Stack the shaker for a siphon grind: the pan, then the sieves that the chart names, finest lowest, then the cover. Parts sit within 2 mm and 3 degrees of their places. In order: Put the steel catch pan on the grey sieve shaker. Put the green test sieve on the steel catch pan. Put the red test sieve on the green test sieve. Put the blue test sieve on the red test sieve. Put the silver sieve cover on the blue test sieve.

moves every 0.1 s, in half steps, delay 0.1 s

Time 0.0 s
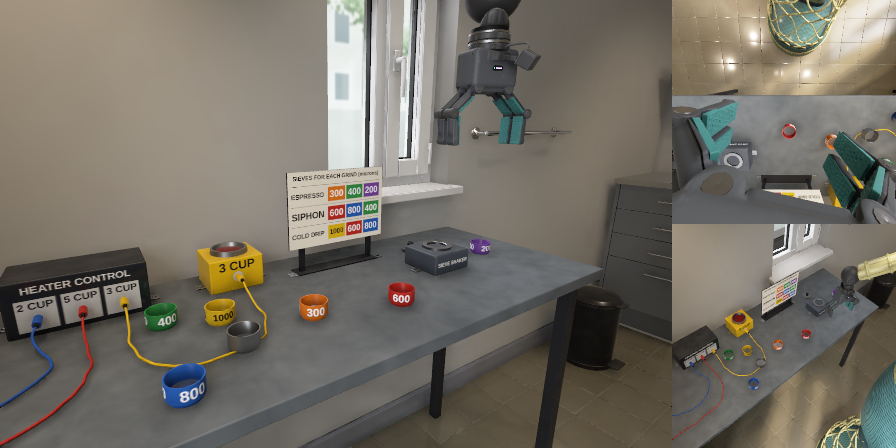C515 R560511415500600500404500472112e662397382

hold
B501500505
B505500516
B510500532
R494502501 B515501547
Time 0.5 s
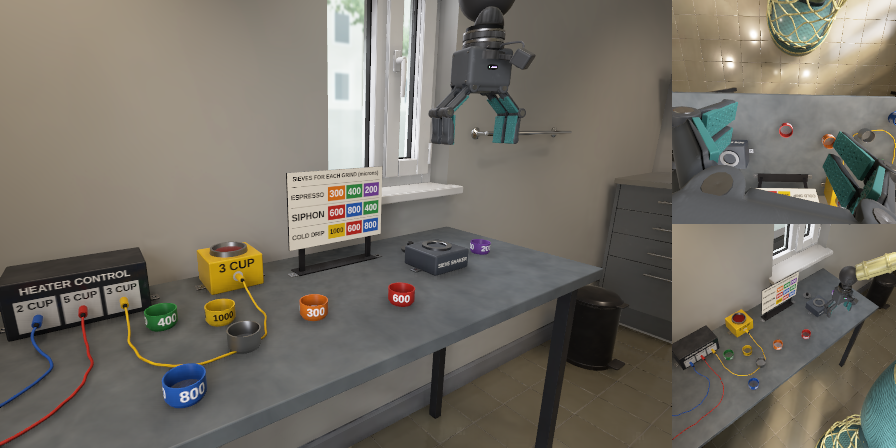C515 R556511414500600500405500469112e659397384

B519501558
B521501565
R498500498 B522501569
B522501570
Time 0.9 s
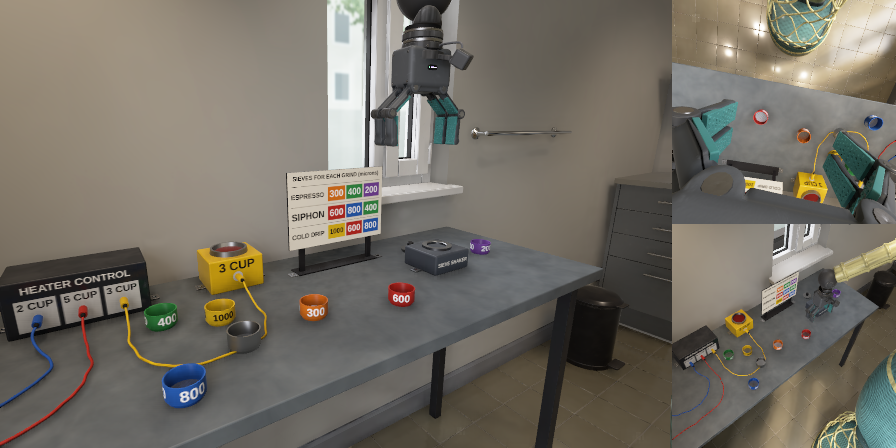C515 R529511410500600500412500453112e639397397

B521501566
B518501558
B515501546
R504498499 B510501531
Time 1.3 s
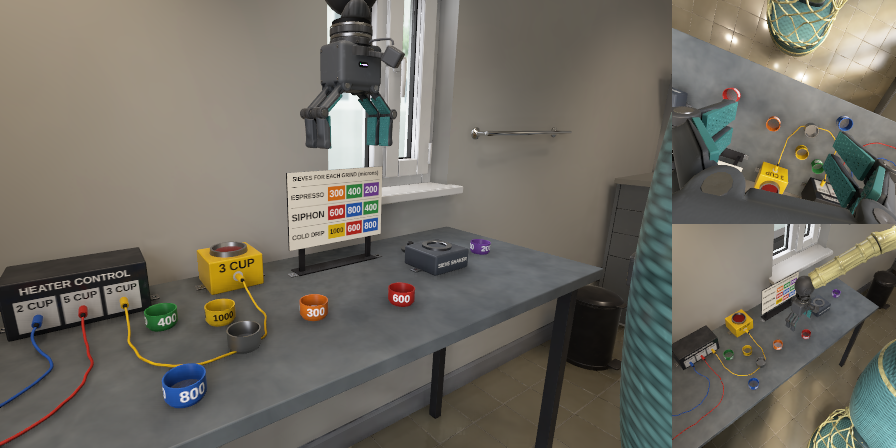C515 R502512401501600500422500437112e611397409

B505500514
R504498501
hold
hold
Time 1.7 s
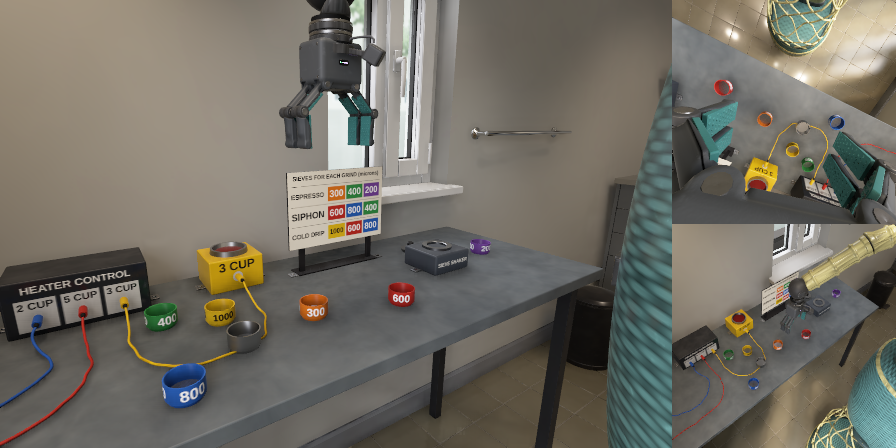C515 R498511399501600500425500434112e603397412

hold
hold
hold
R487520498500500500470
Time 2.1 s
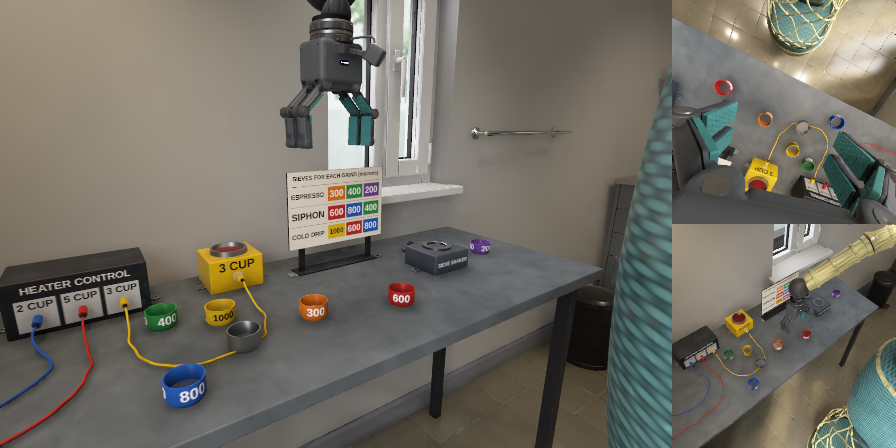C515 R498511399501600500425500434112e603397412

R469546500
R453570501500498500500
R445584501e418536511
R443590501500496502500e411544512
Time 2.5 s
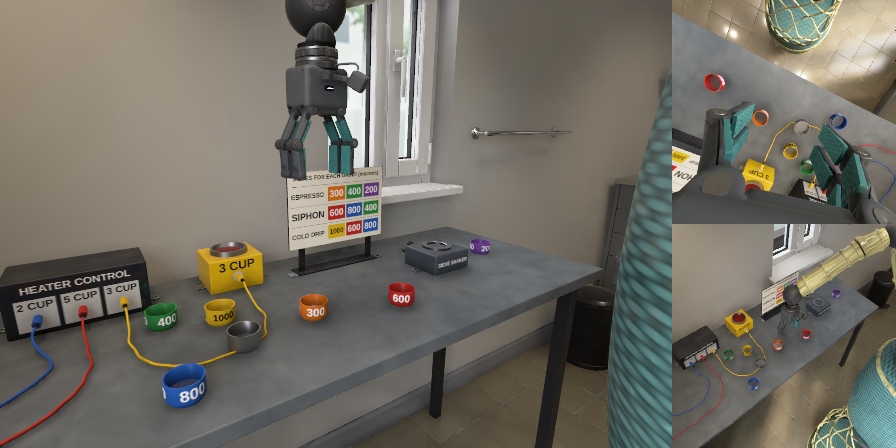C515 R491522399501600500425500433082e594400412

R441594502e410546510
R441594500500496502500e411550506
R442594497500496502500e413554503
R443594499500496502500e417556503
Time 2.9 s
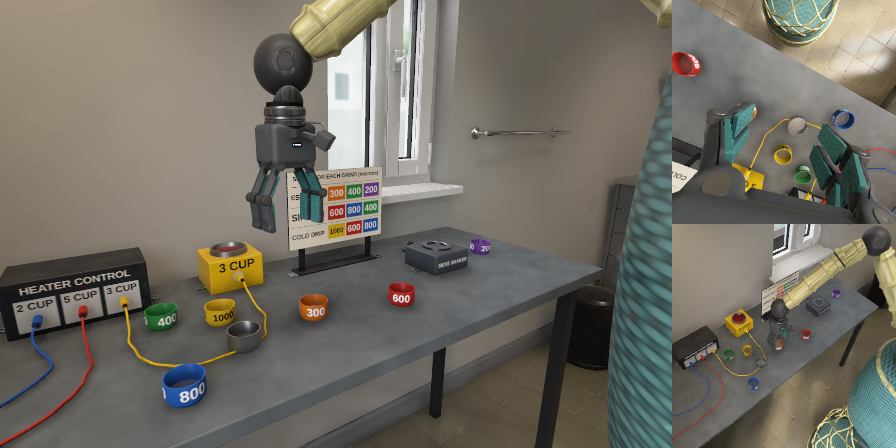C515 R478543399501600499427500431082e575410415

R443594501500496502500e419560502
R445596501502496502500e421564502
R447596501502496502500
R451596500
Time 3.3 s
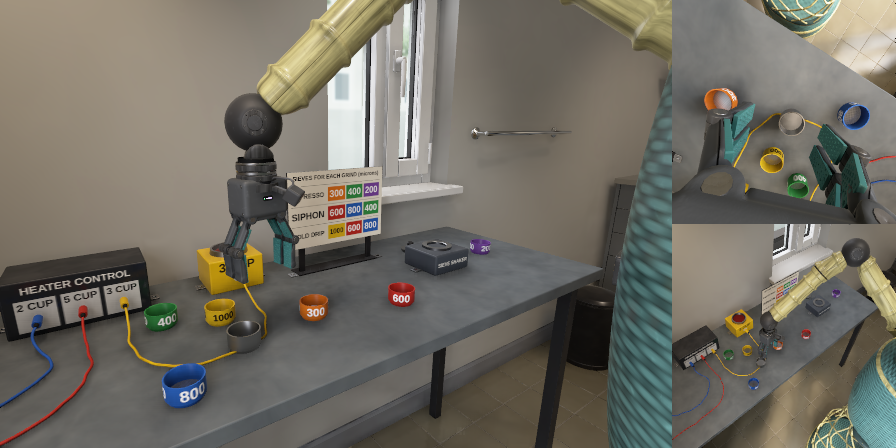C515 R466563399501600500429501429082e558423416

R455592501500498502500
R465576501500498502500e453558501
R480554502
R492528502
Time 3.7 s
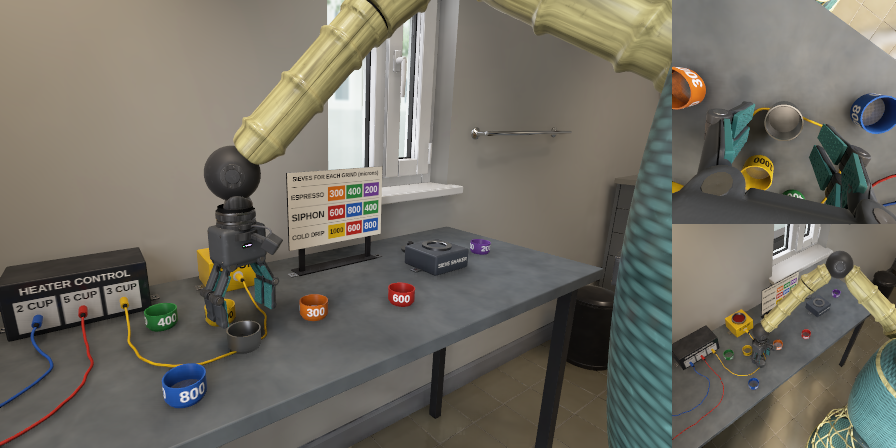C515 R458581399501600500430500428082e544437415

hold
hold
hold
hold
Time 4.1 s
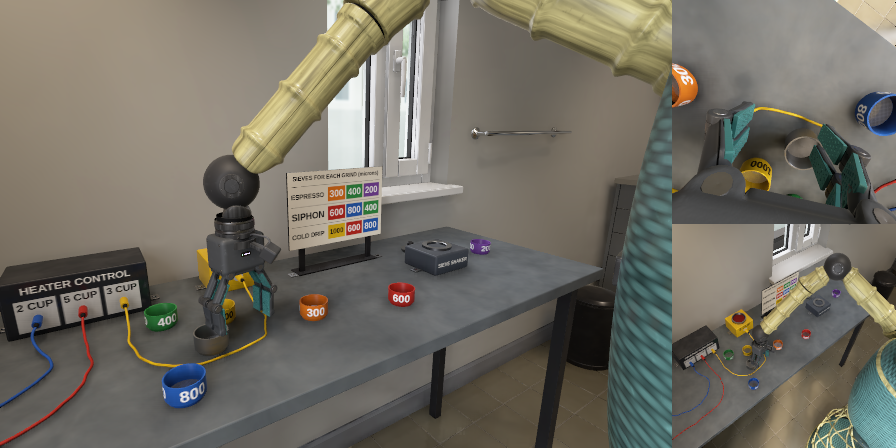C515 R458583399500600500430500428082e542440415

hold
R485500497
R468504494
R452506494
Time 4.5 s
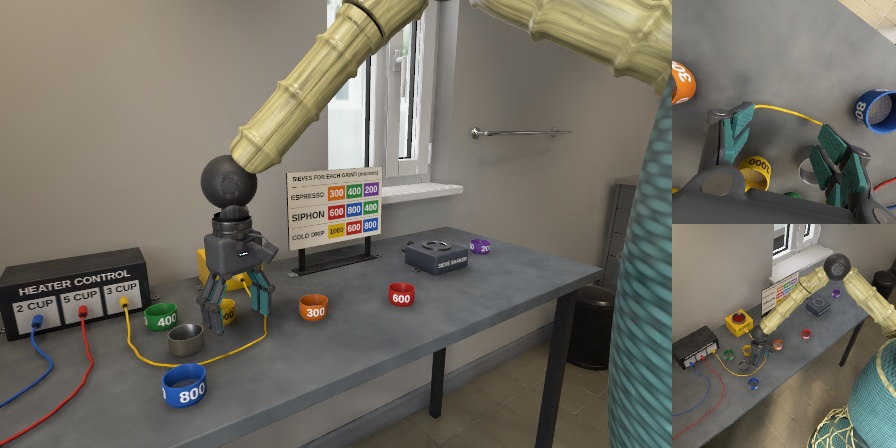C515 R456583399500600500431500428082e541440415

R445506493
R454504493
R469502496
R483502497
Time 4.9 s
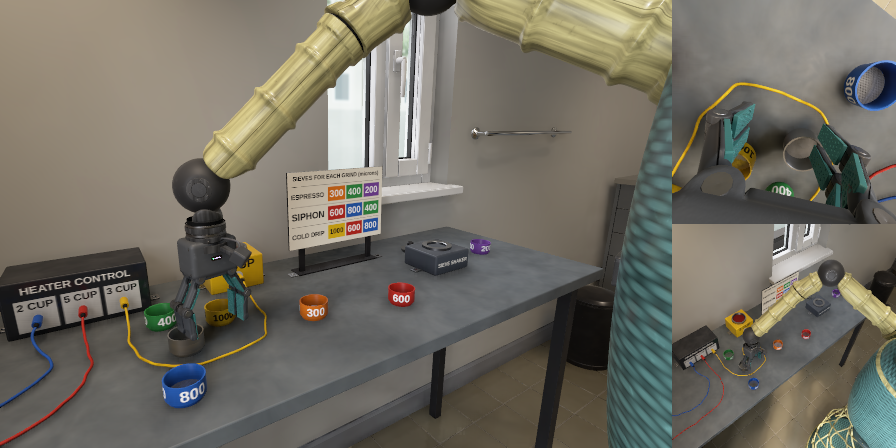C515 R445584398500600500430500428082e535446413

hold
R500500500
hold
R498498500
R479500496e492514502
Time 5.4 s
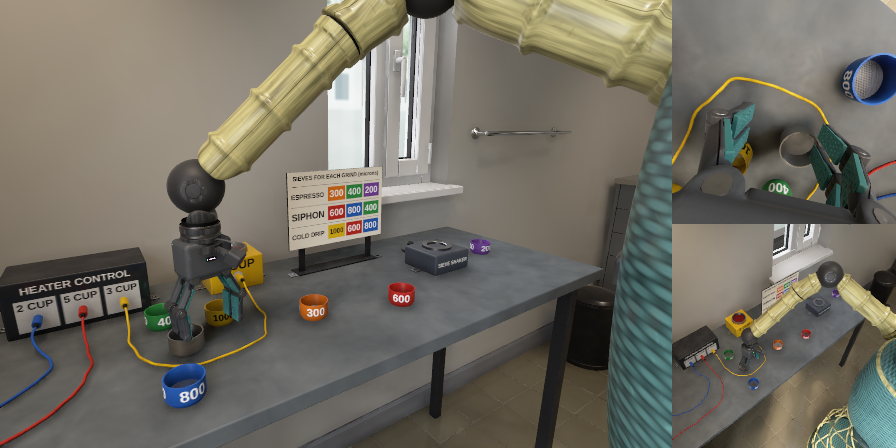C515 R444585398500600500430500428082e534447412

R458500494
R452500494
R456498493
R474498495
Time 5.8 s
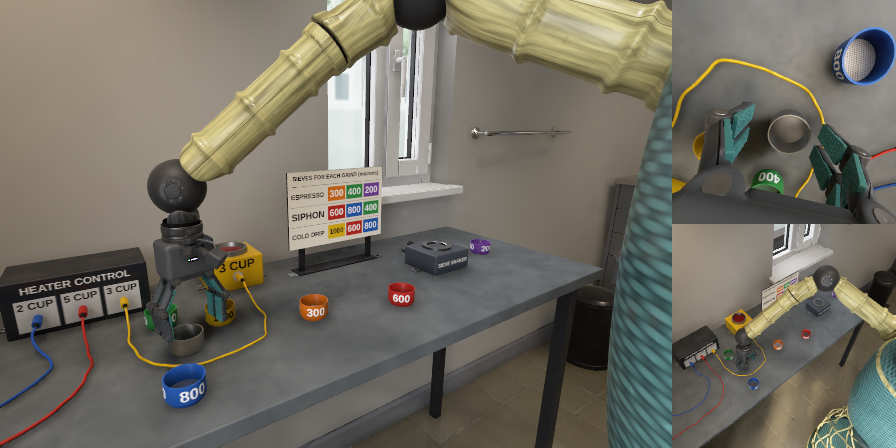C515 R436585397500600500430500428082e531452411

hold
hold
hold
R502516498
